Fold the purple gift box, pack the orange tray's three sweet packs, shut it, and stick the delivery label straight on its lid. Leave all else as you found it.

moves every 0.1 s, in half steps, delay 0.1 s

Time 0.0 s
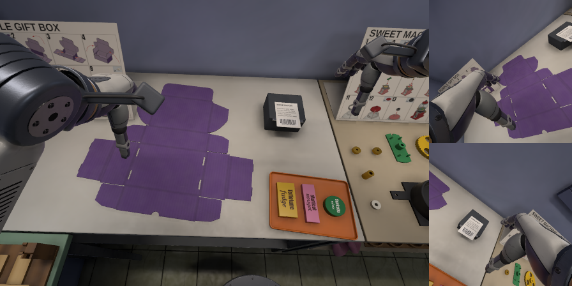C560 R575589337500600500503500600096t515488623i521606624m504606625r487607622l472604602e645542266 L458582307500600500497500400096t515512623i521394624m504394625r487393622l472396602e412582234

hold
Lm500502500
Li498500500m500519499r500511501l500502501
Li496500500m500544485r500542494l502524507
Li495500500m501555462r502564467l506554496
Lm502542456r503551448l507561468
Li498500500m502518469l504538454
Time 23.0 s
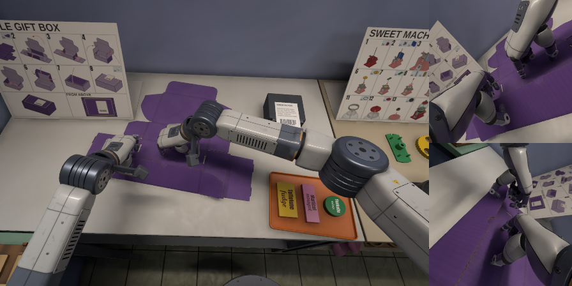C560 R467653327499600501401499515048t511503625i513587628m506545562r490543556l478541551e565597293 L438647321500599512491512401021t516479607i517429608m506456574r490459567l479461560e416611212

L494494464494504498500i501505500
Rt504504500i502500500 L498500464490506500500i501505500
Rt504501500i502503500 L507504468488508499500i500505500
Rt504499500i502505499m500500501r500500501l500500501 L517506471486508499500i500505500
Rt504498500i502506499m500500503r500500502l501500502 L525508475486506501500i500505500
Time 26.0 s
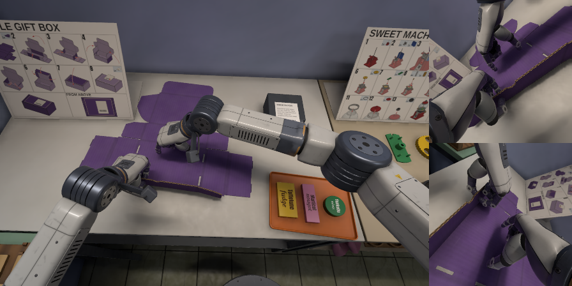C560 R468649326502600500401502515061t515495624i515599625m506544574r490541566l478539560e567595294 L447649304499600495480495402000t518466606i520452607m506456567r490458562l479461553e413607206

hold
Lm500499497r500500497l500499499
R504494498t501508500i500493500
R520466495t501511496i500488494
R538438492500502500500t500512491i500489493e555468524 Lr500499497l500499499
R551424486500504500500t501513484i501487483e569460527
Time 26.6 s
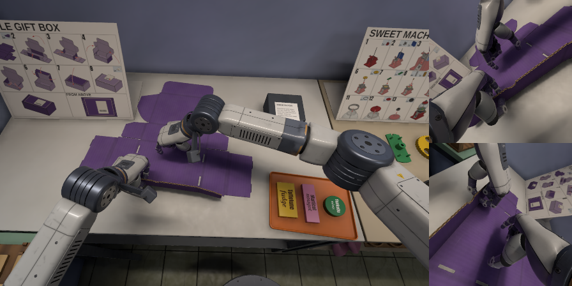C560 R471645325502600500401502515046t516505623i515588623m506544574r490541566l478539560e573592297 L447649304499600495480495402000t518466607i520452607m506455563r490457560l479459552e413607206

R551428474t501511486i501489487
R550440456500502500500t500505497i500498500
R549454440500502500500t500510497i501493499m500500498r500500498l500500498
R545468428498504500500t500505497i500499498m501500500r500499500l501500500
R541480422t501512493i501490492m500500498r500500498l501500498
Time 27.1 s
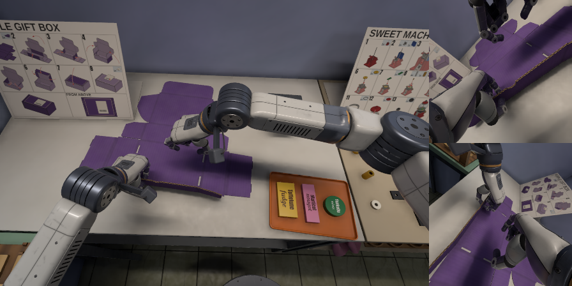C560 R483629315501600501402501518024t516520609i516575612m506544573r490541565l478539559e589586301 L447649304499600495480495402000t518466607i520452607m506455563r490456558l478458551e413607206

R541492420498502500500t501515493i502487493m500500497r500500497l501500497e548492502
R543502420500502500500t500495500i500502499m500500501r500500501l500500501
R547512422500502500500l500500502
R549524424498502500500m500500503r500500502l500500502
R551534428498502500500r500500501l500500501
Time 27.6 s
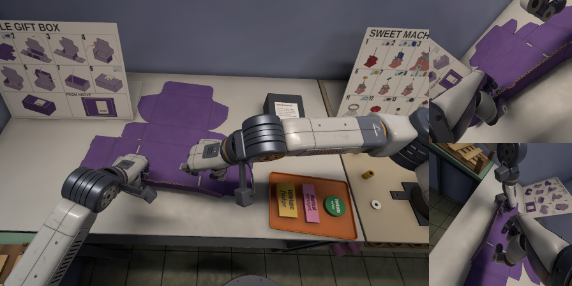C560 R493628297500600501402500520019t517523605i517572607m506543573r490540565l479539559e599586301 L447649304499600495480495402000t518466607i520452607m506455563r490456558l478458551e413607206

R549538436498502500500
R540534450500504500500
R530524463
R515512481
hold
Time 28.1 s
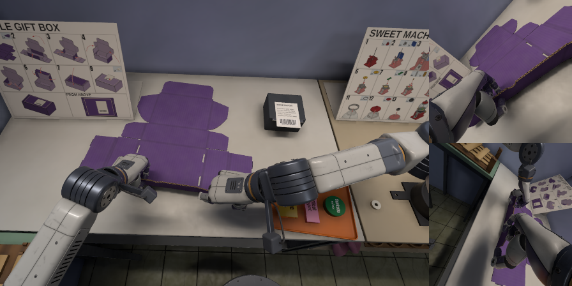C560 R505636282500600500403499523026t516519606i516575607m506544574r490540566l479539560e609592298 L447649304499600495480495402000t518466607i520452607m506455563r490456558l478458551e413607206

R500502500
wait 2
L500504502
L500508504
L502512506
L502516508
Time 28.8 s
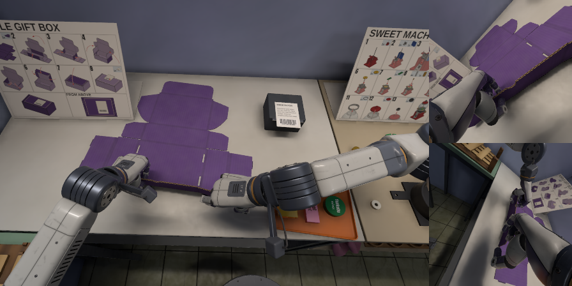C560 R505636281500600500403500522026t516519606i516575607m506544574r490540566l479539560e609592298 L447649304499600495480495402000t518466607i520452607m506455563r490456557l478458551e413607206

hold
hold
hold
R507522520498494500500
R515542535498490500500e526506493
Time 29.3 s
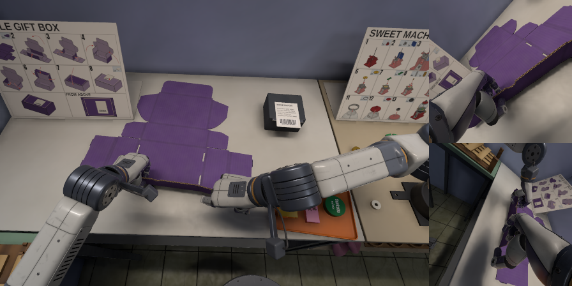C560 R505636281500600500403500522026t516519606i516575607m506544574r490540566l479539560e609592298 L448649305498600495480495402000t518466607i520452607m506455563r490455557l478458551e413608207

R516556537e526512491 L500516504
R511552530500496500500
R510534538
R514512555500496500500
R517498567500494500500
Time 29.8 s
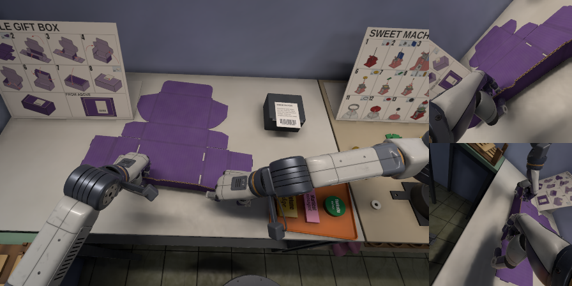C560 R509647289500600500401500517026t516519606i516575607m506544574r490540566l479539560e614595296 L448649305498600495480495402000t518466607i520452607m506455563r490455557l478458551e414608208

R515496569500494500500
R497496568500492500500
R473498565500490500500
R454502556500490500500 Lt501481487r500501499
R442510544500492500500
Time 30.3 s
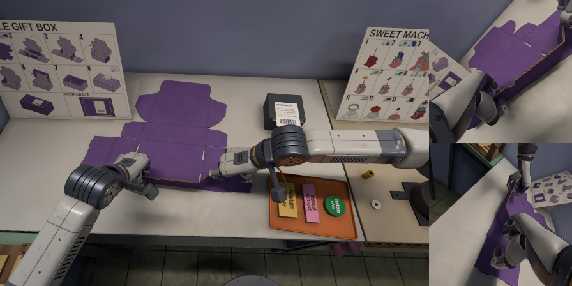C560 R508646306500600500400500509026t516519606i517575607m506544574r490540566l479539560e612592297 L448649305498600495480495402000t519466606i520452607m506454563r490456557l478458551e414608208

R437518527496492500500
R435524511490492500500
R440524497488492499500e436510503
R446524488488492499500
R453520482490492500500
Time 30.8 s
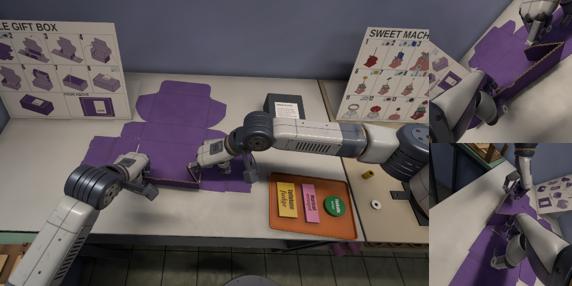C560 R493650310500600493400500502026t516519606i516575607m506544574r490540566l479539560e596595299 L448649305499600495480495402000t519466606i520452607m506455563r490456557l478458551e414608208

R459518476490494500500
R467510477492496500500i500501500
R475506481494496500500
R484502489
R496500498 L498516500
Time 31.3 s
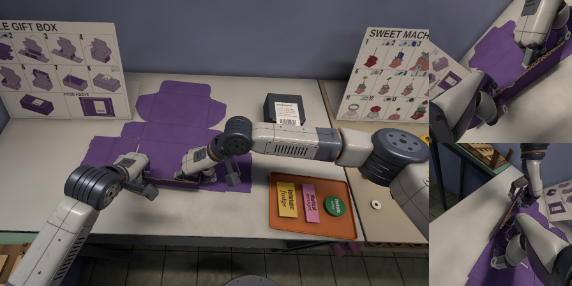C560 R485653304501599487400500497026t516519606i516575607m506544574r490540566l479539560e588598298 L448649305499600496480495402000t519466606i520452607m506455563r490456557l478458551e413608208

R519488515506502500500
R545474534512506501500
R560460539516510501500
R557452524514510501500
R538436510510506498500e546454508
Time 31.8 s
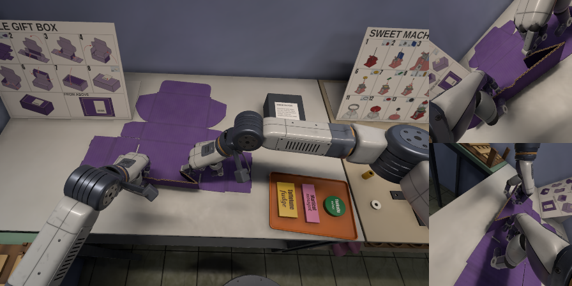C560 R492648309500600493400500501026t516519606i516576607m506544574r490540566l479539560e597595299 L448649305499600496480496402000t519466606i520452607m506455563r490456557l478458551e413608208

R520430501506502498500e522450509
R506450498e512470504
Re502488502
Ri500499500
hold
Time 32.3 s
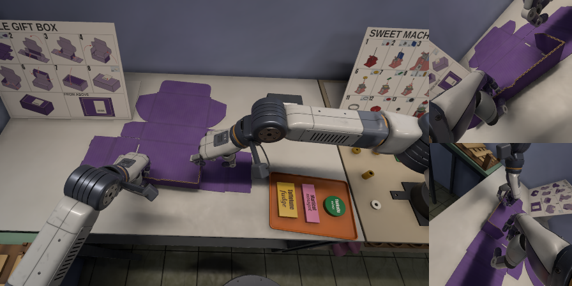C560 R498635310500600499400500504026t516519606i516576607m506544574r490540566l479539560e603586300 L448649305499600496480495402000t519466606i520452607m506455563r490456557l478458551e414608208

hold
hold
hold
R498504504
hold
hold
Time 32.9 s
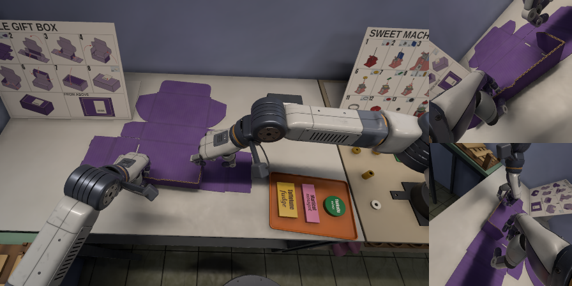C560 R498636310500600498400500504026t516519606i516575607m506544574r490540566l479539560e603586300 L448649305499600496480495402000t519466606i520452607m506455563r490456557l478458551e414608208

hold
R513484515500502502500 L498508500t500490494i502509494
R529466527500504506500 L498500500t500501500i500501500
R538458540502506508500 L498496500t500502500i500498501
R534468545502506508500 L498488502500498500500t500504500i500497501
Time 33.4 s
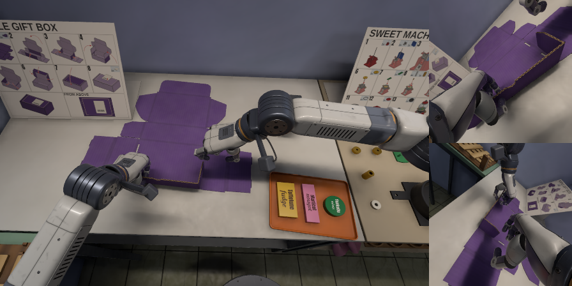C560 R502631313497600498400497506026t516519606i516575607m506544574r490540566l479539560e606585300 L448649305499600495480495402000t518467607i520451608m506455563r490456556l478458551e413608208

R524482555502506508500 L498458508500496500500t499509499i498484500m500500502r500501502l500501501
R515496563502506508500 L495432520502492500500t497521503i497477499m500501506r500503504l501503503
R507508566502506508500 L492440548502490500500t495519504i497478499r500504505l500502505
R503514566502506508500 L489472576500490500500t497512503m500500506r500501505
R499516566502504508500 L486498594500490500500t499499497m500500505r500500504l500500502
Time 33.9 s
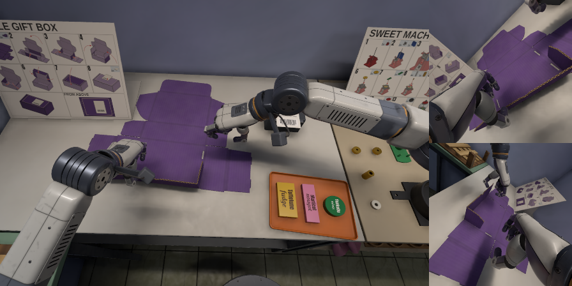C560 R506629328490600500401490511026t516519606i516575607m506544574r490540566l479539560e612586299 L446638311499600496486496401031t515488610i517427607m506456568r490460561l478461555e414605212

R499516564502504508500 L484508593502490500500t502493496m500501505r500499503l501500502
R500512554502506508500 L485508575502490500500r500500502
R500510538504506508500e496506500 L490506554502490500500r500500502l500500502
R501506518 L495504530l500500502
R502500506502502502500
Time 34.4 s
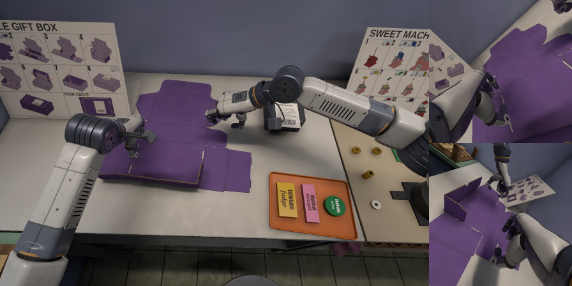C560 R506632341483599502403483515026t516519606i516575607m506544574r490540566l479539560e609590299 L443639330500600496494496400026t516482606i516424607m506457574r490459565l479461558e423605229

R500500500 Ll500500502
Ll500500501
L498500500
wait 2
R502498498
hold
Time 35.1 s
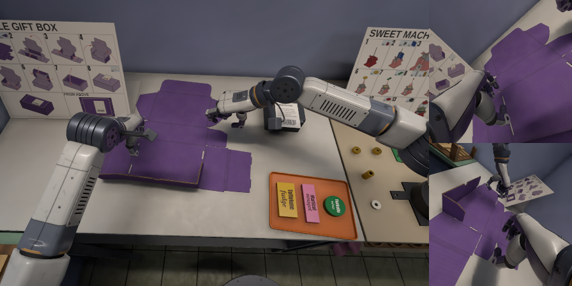C560 R506632341483599503403483515026t516519606i516575607m506544574r490540566l479539560e609590299 L443639331500600496495496400026t516481606i516424607m506457574r490459566l478461560e423605230

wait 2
Li500500501
Lt500502504i500497506m499500504
Lt501509513i501488515m499498521
Lt501520517i503477516m498477542
Lt497526512i505477510m500445545
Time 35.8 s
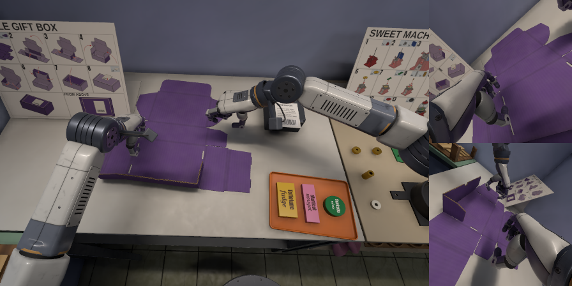C560 R506632341483599503403483515026t516519606i516575607m506544574r490540566l479539560e609590299 L443639331500600496495496400036t517487615i516416619m506457588r490459566l478461560e423605230

Lt499520504i506484502m501446528
Lt499511499i505494499m502463509
Lt500505499m501482500
Li501499500
hold
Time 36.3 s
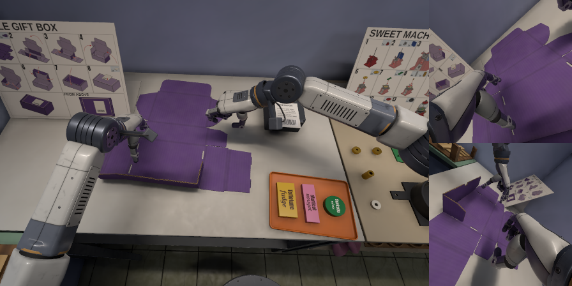C560 R506632341483599503403483515026t516519606i516575607m506544574r490540566l479539560e609590299 L443639331500600496495496400096t515512623i523398626m506396626r490459566l478461560e423605230

hold
R500518500 L499482486t500495502i500506501m500506500
R500534500 L497468474t500483502i500514501m500512500
R500544498 L497484476t500489502i500514501m500512500
R500540500 L498518490t500489500i500510500m500511500
